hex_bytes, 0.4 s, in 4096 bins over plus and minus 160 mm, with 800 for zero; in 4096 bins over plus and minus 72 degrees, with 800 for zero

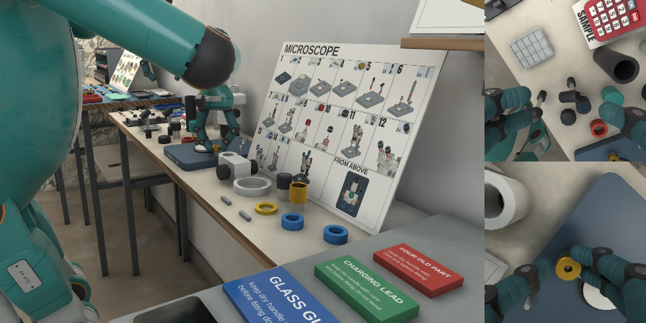R -64 257 914, -1 100 -1, -93 0 36, 20, tips 0 -20 144, 12 13 146, -12 21 147. L -240 133 1233, 0 100 0, 100 0 -2, 57, tips 0 38 136, 12 -37 137, -12 -37 137. Base. Camera 305, 0 31 95, 100 0 0

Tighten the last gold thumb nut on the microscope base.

806805806800800800B848007E28078008598128008078018008008008008008008AD800800800800800800800800800800800800
